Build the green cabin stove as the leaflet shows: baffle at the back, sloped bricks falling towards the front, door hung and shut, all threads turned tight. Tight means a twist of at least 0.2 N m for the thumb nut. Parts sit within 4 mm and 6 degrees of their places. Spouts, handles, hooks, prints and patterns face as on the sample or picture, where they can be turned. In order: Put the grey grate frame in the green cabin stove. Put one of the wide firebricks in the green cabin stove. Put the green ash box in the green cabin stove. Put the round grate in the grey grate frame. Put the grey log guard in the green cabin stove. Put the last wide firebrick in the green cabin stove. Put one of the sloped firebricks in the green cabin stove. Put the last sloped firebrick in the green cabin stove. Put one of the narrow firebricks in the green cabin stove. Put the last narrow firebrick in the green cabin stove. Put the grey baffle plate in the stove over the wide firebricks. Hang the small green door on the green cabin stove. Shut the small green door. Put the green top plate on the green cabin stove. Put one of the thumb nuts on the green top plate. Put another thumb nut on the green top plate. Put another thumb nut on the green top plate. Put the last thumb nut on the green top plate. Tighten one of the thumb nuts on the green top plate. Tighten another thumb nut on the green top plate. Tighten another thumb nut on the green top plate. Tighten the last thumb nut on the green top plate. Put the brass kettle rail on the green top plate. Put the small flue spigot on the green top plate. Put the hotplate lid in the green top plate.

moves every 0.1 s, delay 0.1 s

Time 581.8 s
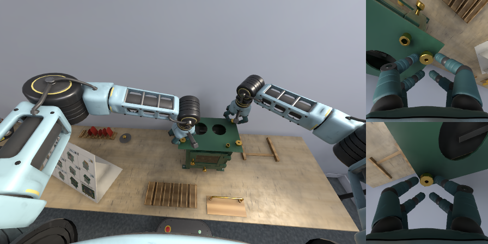C550 R565625354511597524409500541031t517476631i519523631m481514628r481486628e605568280 L499626326488597523412500453031t520523630i519476631m481486628r481514628e433553301

R499495499500496500500m500506502r500494502 L499495499500496500500m500494502r500506502
R498488499500488500500r500496501 L498488498500488500500
R500480496500479499500m500503501 L496480498500478499500
R506473490499471497500 L491475498500469499500
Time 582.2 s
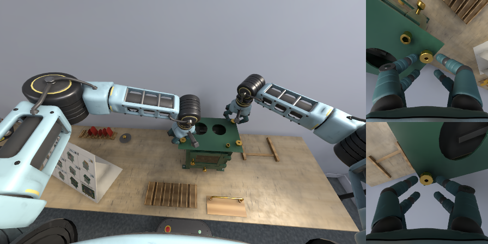C550 R565624355509597524407500537032t519476631i519525631m481523631r481477631e605567279 L499624326487597522414500449033t519524631i519475631m481477631r481523631e433552301

R515475479498465495500 L487475499499462499500m500499500r500501500
R526484468496462492500 L483480500499459498500
R533497460496460489500 L480486500499457498500
R536508458496460488500e529494462 L478491501499457498500
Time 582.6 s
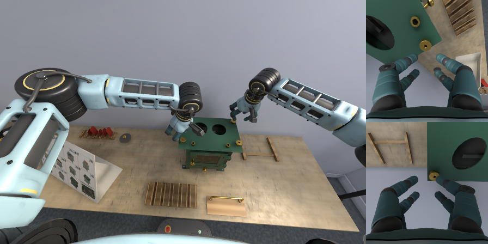C550 R569616349505597525400505499032t519476631i519525631m481524631r481476631e612563273 L495616326481597515442501419033t519524631i519475631m481476631r481524631e432550300

R533519460498460487500e526496461 L477494502499457497500
R530528464499460487500 L476495502500457497500
R525537468501460487500 L476495501500457497500
R521545472502460487500 L476495501500456497500
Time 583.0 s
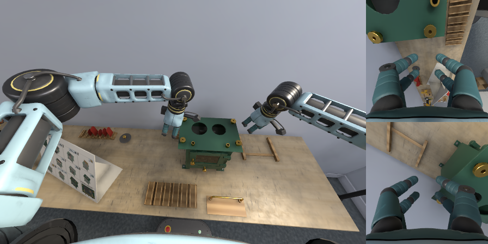C550 R581621336507596526414519453032t519476631i519525631m481524631r481476631e622562260 L488614327479598503490501401033t519524631i519475631m481476631r481524631e427550300

R519551475504460487500 L476495501500456497500
R517555478505460487500 L476495502501457497500e479499493
R516555479505462488500 L476495502501457498500e479497492
R514552481505464489500 L476495501502457498500
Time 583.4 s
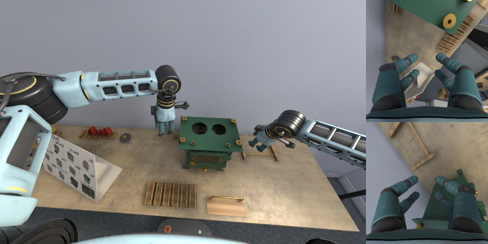C550 R588636329508594532443531424032t519476631i519525631m481524631r481476631e626564249 L481612327483598494535501406033t519524631i519475631m481476631r481525631e420550297

R513545483505469491500 L476495501502457498500
R510536486504475493500 L476495501502457498500
R507524490503483495500 L476495501502457498500
L475495501502456499500
